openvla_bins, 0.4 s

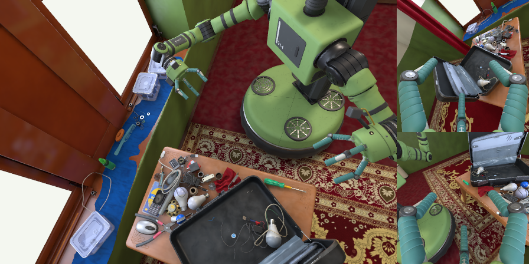R -2 -158 950, 68 72 -12, -67 54 -51, 102. L 319 82 608, -82 48 32, -12 -69 71, 102. Camera 1042, -17 -41 -89

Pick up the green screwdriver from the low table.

133 140 153 128 128 128 255 133 140 153 128 128 128 255
